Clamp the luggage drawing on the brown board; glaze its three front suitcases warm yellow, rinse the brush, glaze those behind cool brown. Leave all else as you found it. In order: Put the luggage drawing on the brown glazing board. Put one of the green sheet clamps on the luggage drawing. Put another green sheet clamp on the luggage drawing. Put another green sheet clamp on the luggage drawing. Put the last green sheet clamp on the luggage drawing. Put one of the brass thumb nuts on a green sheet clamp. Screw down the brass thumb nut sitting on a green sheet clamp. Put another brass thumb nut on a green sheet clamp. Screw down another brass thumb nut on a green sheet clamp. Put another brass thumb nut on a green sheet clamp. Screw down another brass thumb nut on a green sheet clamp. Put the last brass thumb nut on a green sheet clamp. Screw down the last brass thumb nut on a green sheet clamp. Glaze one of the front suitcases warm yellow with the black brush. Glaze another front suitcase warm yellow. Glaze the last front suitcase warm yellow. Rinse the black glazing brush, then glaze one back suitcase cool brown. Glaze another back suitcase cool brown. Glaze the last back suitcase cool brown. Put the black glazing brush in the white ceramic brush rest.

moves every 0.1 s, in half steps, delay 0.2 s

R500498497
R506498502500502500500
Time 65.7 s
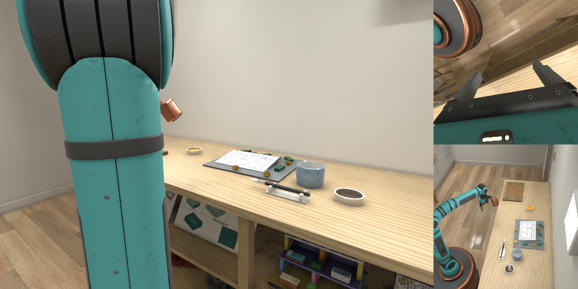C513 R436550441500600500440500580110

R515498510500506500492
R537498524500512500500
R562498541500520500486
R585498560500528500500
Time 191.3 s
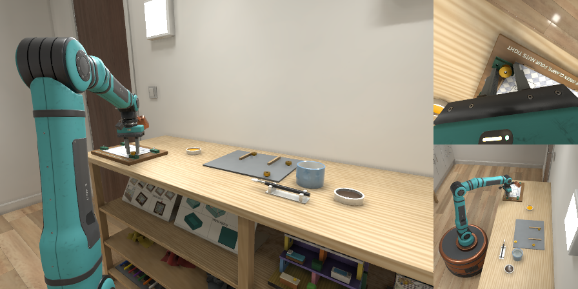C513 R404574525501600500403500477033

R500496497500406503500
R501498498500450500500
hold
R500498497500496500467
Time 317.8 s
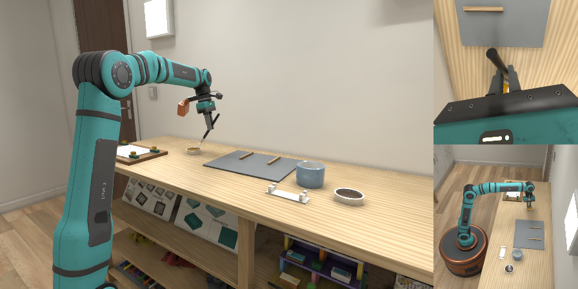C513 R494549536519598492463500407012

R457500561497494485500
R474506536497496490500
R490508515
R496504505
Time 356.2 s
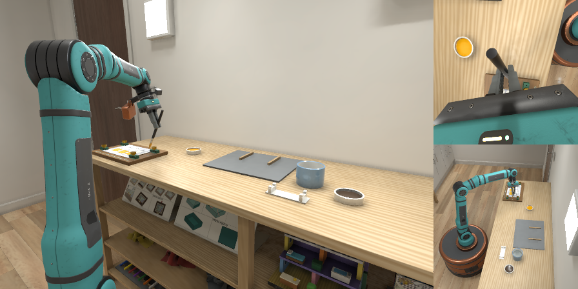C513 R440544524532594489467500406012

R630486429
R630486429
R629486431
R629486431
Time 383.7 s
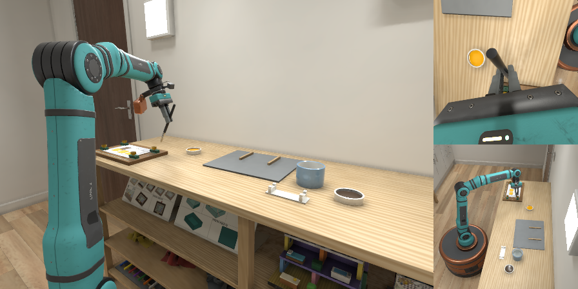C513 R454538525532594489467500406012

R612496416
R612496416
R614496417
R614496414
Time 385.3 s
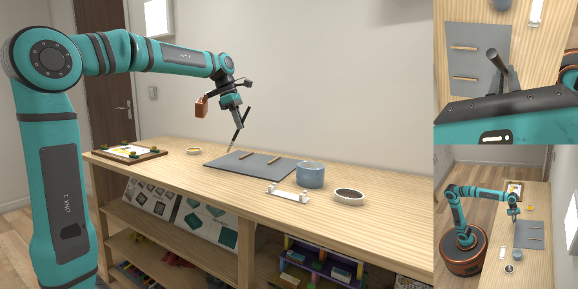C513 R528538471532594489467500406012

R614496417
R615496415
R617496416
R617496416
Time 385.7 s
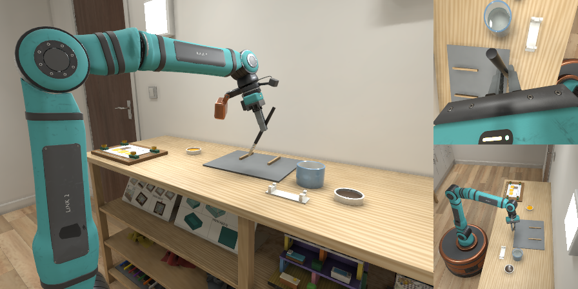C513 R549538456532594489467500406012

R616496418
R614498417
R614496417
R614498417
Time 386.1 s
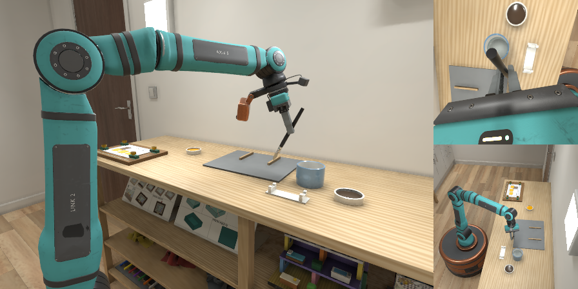C513 R569538442532594489467500406012

R616498418
R614500420
R613506418
R609514420
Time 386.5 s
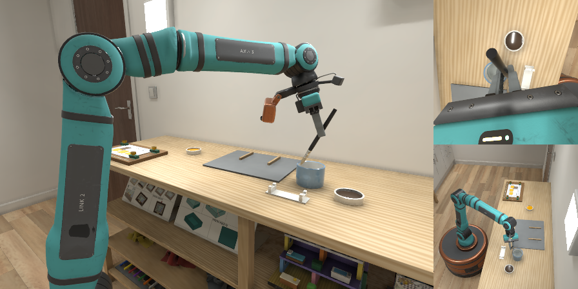C513 R585538430532594489467500406012

R603526424
R589540435
R571552449
R546550465
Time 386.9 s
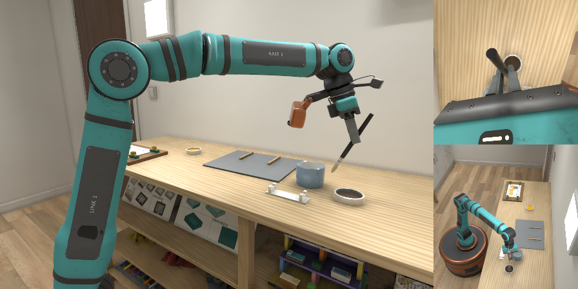C513 R606542415532594489467500406012

R523540480
R507522491
hold
hold
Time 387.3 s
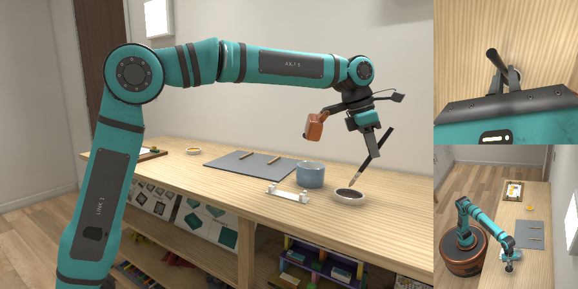C513 R612550410532594489467500406012

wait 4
R496496505
hold
hold
hold
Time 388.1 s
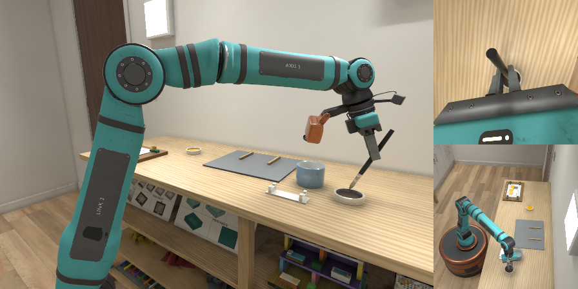C513 R612550411532594489467500406012

hold
R497502500
R497510498
R497520498
R495526496
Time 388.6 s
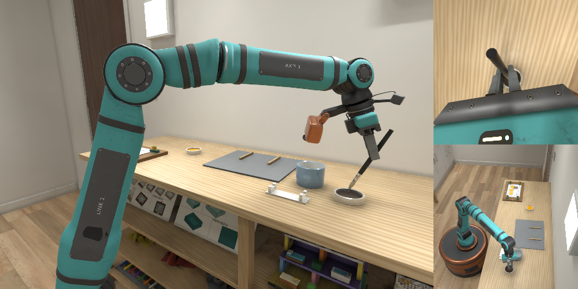C513 R612551411532594489467500406012

R497526498
R496520499
R499510504
R500504510
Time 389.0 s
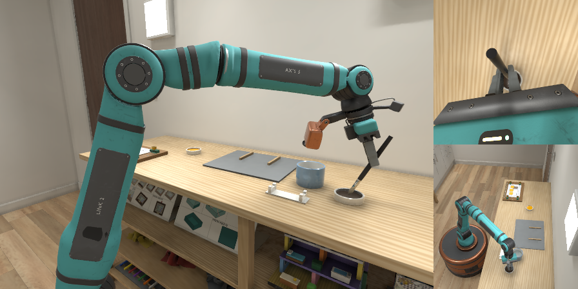C513 R612555410532594489467500406012

hold
hold
hold
hold
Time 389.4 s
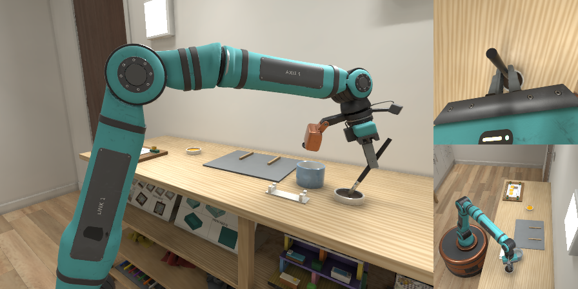C513 R612556412532594489467500406012

R497484500
R495470503
R481454511
R465442521
R437434537
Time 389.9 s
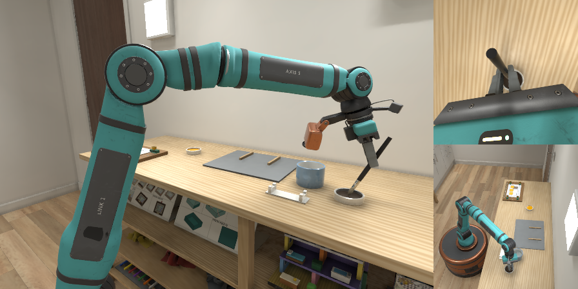C513 R612554412532594489467500406012

R416432551
R396436563
R389446570
R383458574
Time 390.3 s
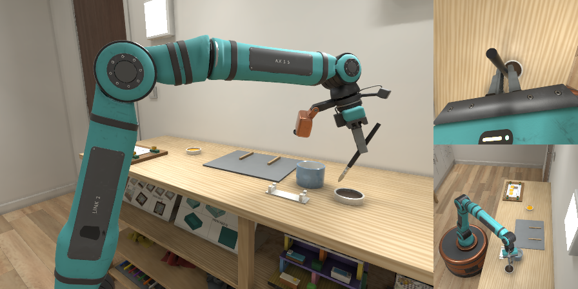C513 R602544418533594488467500406012

R382468575
R379478575
R378486577
R378492577
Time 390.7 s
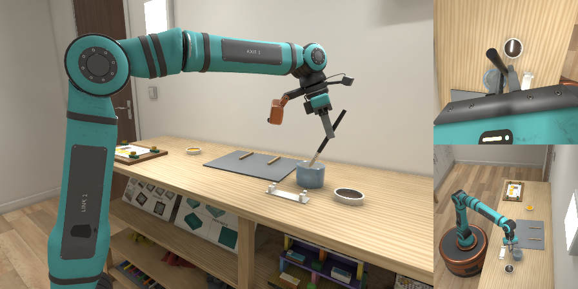C513 R583537430533594488467500406012

R377494576
R377496576
R377496576
R378496577
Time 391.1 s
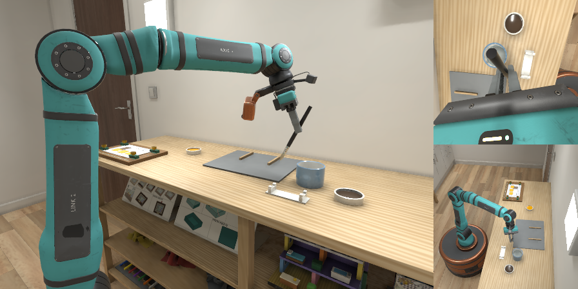C513 R566536442533594488467500406012

R378498577
R378496577
R378496577
R378496574
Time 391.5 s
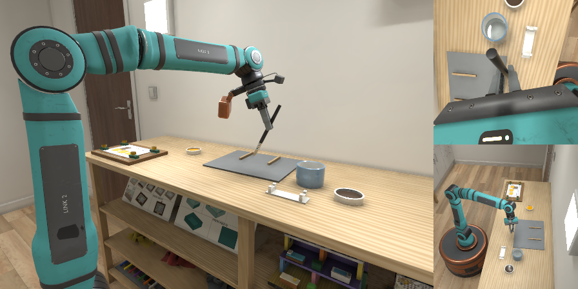C513 R543536456533594488467500406012

R379496575
R379498575
R378496577
R378496577
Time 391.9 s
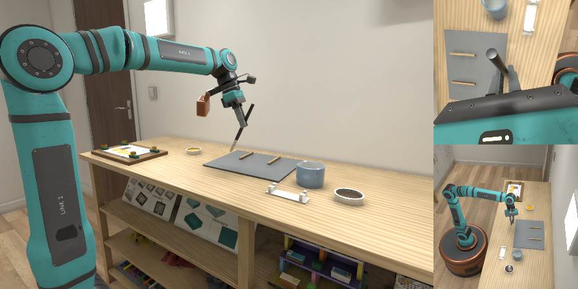C513 R523535469533594488467500406012

R378496577
R378496577
R378496577
R378496577
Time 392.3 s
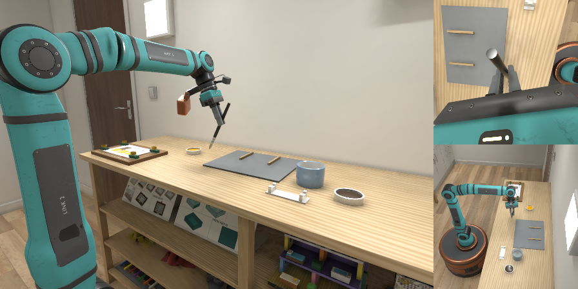C513 R505535481533594488467500406012

R379498575
R379498575
R379498575
R378496577
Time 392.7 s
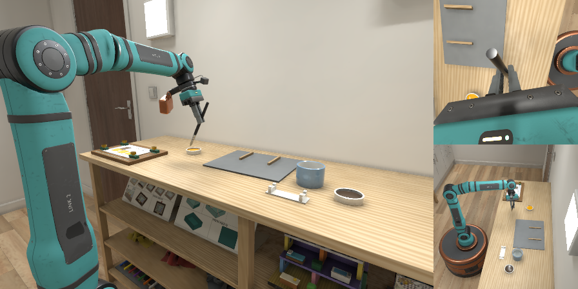C513 R482535495533594488467500406012

R378496577
R378496577
R379498575
R379498575
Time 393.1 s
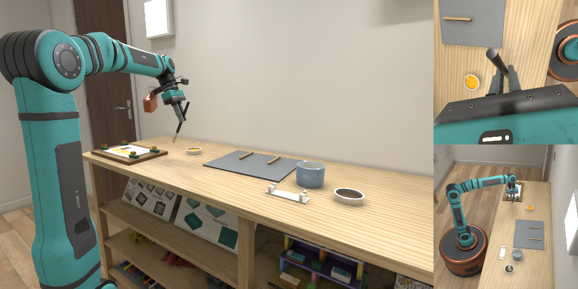C513 R462534508533594488467500406012

R379498575
R378502577
R378506577
R379516575
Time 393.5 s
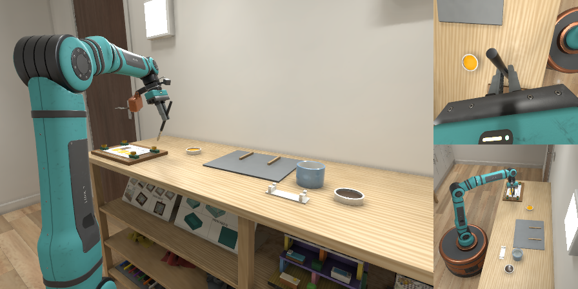C513 R442534521533594488467500406012

R382526572
R386540570
R391552567
R400558562
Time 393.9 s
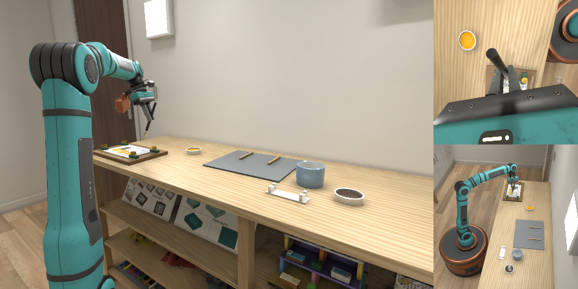C513 R425537532533594488467500406012

R415558553
R439548536
R463538521
hold
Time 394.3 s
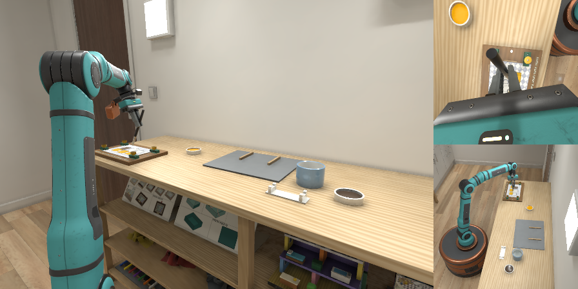C513 R406547544533594488467500406012

R493510502
R498500499
hold
hold
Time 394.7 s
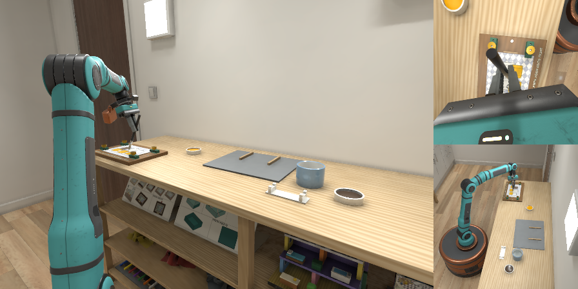C513 R403551546532594488467500406012

hold
hold
R501496496
R501498493
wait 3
R501504498
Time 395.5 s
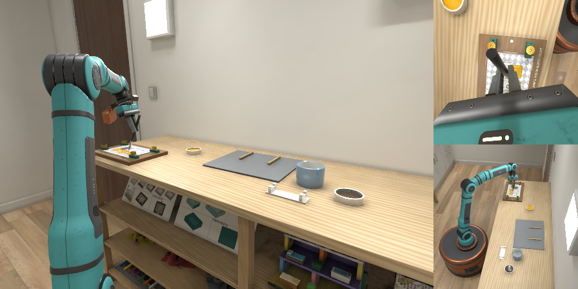C513 R403551546532594489467500406012

R501510498
R501512498
R498510499
R502504501
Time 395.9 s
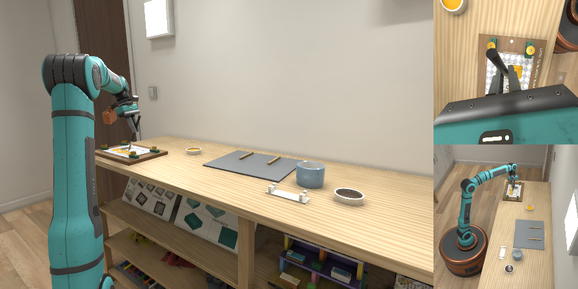C513 R403553546532594488467500406012

R505500507
R510496513
R511496519
R514496521
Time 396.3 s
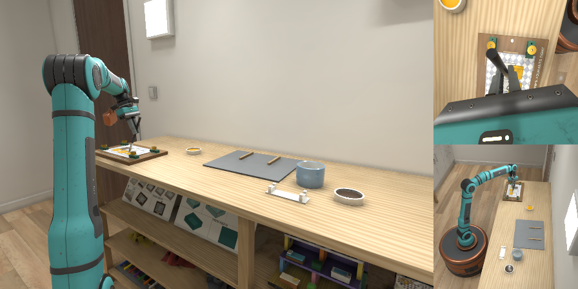C513 R404554547532594488467500406012

R517498524
R521498525
R523498526
R523496526
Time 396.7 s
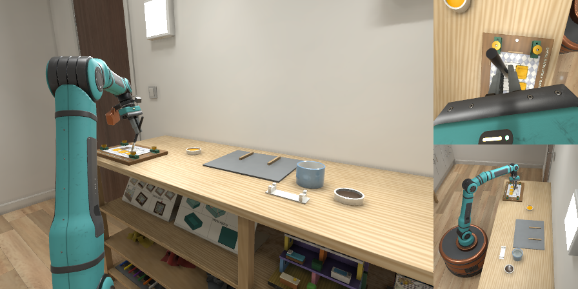C513 R406554551532594488467500406012

R521496525
R520496520
R516498515
R504496511
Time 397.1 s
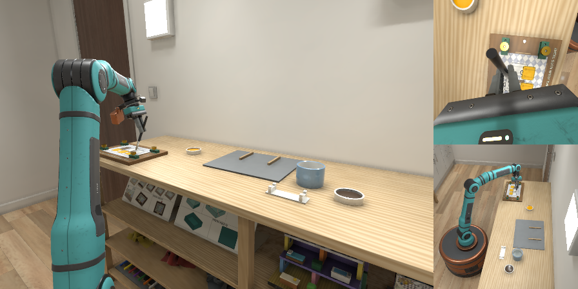C513 R410554555532594488467500406012

R493496509
R480496512
R475498516
R474498517
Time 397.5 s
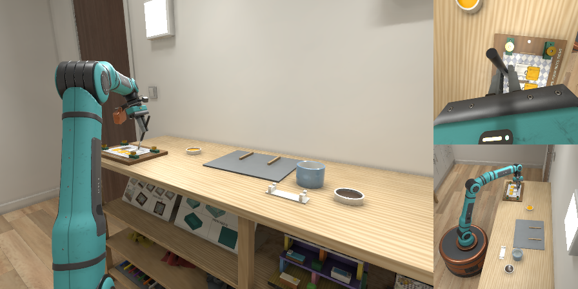C513 R411554558532594489467500406012

R472498519
R476496517
R479496514
R485496503
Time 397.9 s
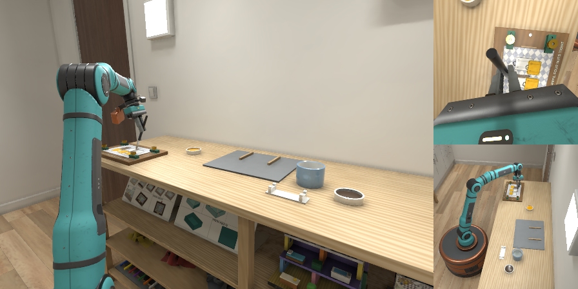C513 R406554561532594488467500406012

R487498490
R488498480
R484496475
R481496472
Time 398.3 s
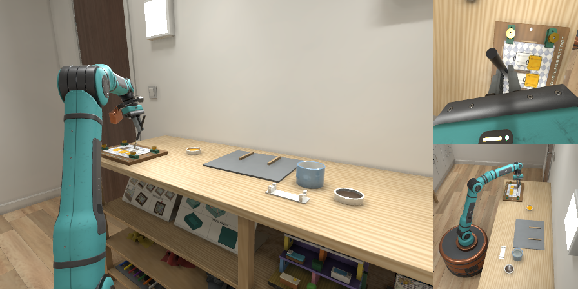C513 R404554562532594488467500406012

R480496471
R480496471
R478496473
R480498477
